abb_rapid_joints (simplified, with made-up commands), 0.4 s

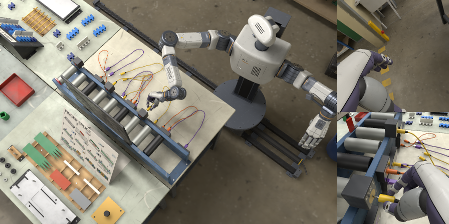R joints 114 48 -112 96 -122 102 -22, 633 -388 175, 57 -14 -81, -24 -97 0, 3, tips 15 34 125, 16 58 126, 7 45 63, -10 43 56, -22 42 51. L joints 129 66 -72 91 91 -110 26, 450 399 417, 0 0 -100, -100 0 0, 96, tips 15 12 123, 21 -106 124, 4 -106 125, -13 -107 122, -28 -104 102. Torso joints 574. Base. Camera 1171 133 1880, -31 -22 -93, -52 85 -3
T_ROB_R: MoveAbsJ [113.9,48.1,-111.7,96.2,-121.9,102.0,-22.2], v10, fine, tool0;
T_ROB_R: g_MoveTo 2.6;
T_ROB_R: Set_thumb [15.1,33.8,124.8];
T_ROB_R: Set_index [16.3,57.9,126.3];
T_ROB_R: Set_middle [6.6,44.9,62.9];
T_ROB_R: Set_ring [-9.8,42.5,55.8];
T_ROB_R: Set_little [-22.0,41.8,51.0];
T_ROB_L: MoveAbsJ [128.7,65.8,-71.7,91.4,91.2,-109.9,26.0], v10, fine, tool0;
T_ROB_L: g_MoveTo 96.0;
T_ROB_L: Set_thumb [15.1,12.0,123.1];
T_ROB_L: Set_index [21.1,-105.7,124.2];
T_ROB_L: Set_middle [4.0,-106.2,125.3];
T_ROB_L: Set_ring [-12.5,-106.9,121.5];
T_ROB_L: Set_little [-28.1,-104.4,102.2];
Set_torso [573.8];
Set_base [0.0,0.0,0.0];

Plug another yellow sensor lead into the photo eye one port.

T_ROB_R: MoveAbsJ [113.5,47.2,-111.6,94.4,-121.8,101.7,-22.5], v20, fine, tool0;
T_ROB_R: g_MoveTo 0.3;
T_ROB_R: Set_thumb [18.8,46.9,120.7];
T_ROB_R: Set_index [18.3,44.0,121.3];
T_ROB_R: Set_middle [6.6,44.7,62.5];
T_ROB_R: Set_ring [-9.9,42.7,55.5];
T_ROB_R: Set_little [-21.3,41.0,51.7];
T_ROB_L: MoveAbsJ [128.6,65.7,-71.7,91.3,91.2,-109.8,26.0], v10, fine, tool0;
